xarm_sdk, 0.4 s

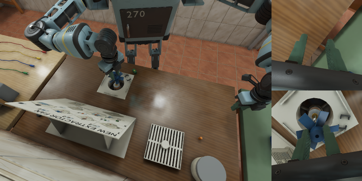R 386 -171 128, 0 -1 -100, -72 70 -1, 25. L 566 409 73, 0 0 -100, 0 100 0, 36. Base. Camera 787 -61 668, -49 -1 -87, 3 100 -3
right.set_servo_cartesian([385.7, -170.8, 127.8, -179.4, -0.3, -134.1])
right.set_gripper_position(192)
left.set_servo_cartesian([565.8, 409.1, 73.2, 179.8, 0.0, 179.9])
left.set_gripper_position(277)
base.move(0.0, 0.0, 0.0)

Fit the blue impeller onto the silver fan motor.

right.set_servo_cartesian([384.6, -180.6, 107.7, -179.4, -0.4, -135.0])
right.set_gripper_position(0)
left.set_servo_cartesian([565.9, 409.4, 73.0, 179.7, 0.0, 179.9])
